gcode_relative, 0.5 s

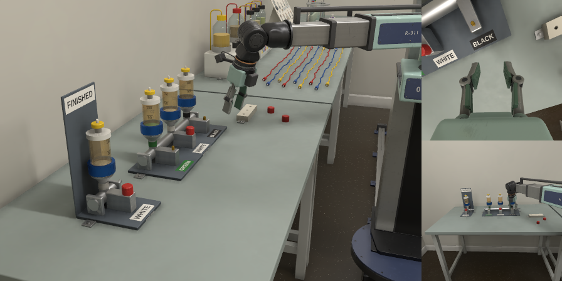R 385 -610 104, -10 -26 -96, -93 38 0, 45. Base. Camera 1717 -230 560, -88 -30 -38, -32 95 0

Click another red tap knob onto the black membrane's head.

G91 G1 X-120.4 Y77.5 Z-14.1 A0.3 B0.0 C-24.3 S44.6
